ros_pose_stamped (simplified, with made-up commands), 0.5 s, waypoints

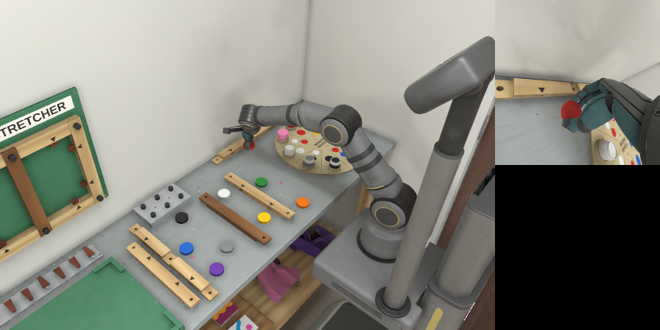R 613 -21 56, 0 0 -100, 64 -77 0, 33, tips 13 16 104, 18 61 105, 3 62 105. Base. Camera -224 878 1019, 52 -55 -65, -74 -68 -1
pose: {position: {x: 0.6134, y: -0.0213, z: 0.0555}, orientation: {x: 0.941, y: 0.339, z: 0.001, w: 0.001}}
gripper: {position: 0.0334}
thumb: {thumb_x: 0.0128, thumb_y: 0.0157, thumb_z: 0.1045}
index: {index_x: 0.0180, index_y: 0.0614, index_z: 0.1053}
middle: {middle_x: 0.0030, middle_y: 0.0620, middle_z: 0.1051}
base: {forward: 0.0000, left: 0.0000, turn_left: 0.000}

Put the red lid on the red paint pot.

pose: {position: {x: 0.6107, y: -0.1494, z: 0.0794}, orientation: {x: 0.941, y: 0.339, z: -0.001, w: 0.002}}
gripper: {position: 0.0184}
thumb: {thumb_x: 0.0138, thumb_y: 0.0340, thumb_z: 0.1006}
index: {index_x: 0.0170, index_y: 0.0484, index_z: 0.1023}
middle: {middle_x: 0.0041, middle_y: 0.0540, middle_z: 0.1033}
base: {forward: -0.0003, left: -0.0007, turn_left: 0.000}
